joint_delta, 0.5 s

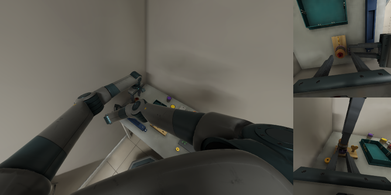R joints 54 -19 -126 36 -147 97 -41, 648 -45 40, 53 -75 -40, -81 -58 0, 30. L joints 63 -6 -82 51 56 -82 -86, 677 -84 100, 8 6 -100, -59 81 0, 73. Torso joints 919. Base. Camera 129 -21 816, 58 -18 -79, -29 -96 0

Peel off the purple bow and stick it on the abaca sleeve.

R489497485472488489497499 L475527501540476550519500 B500500500
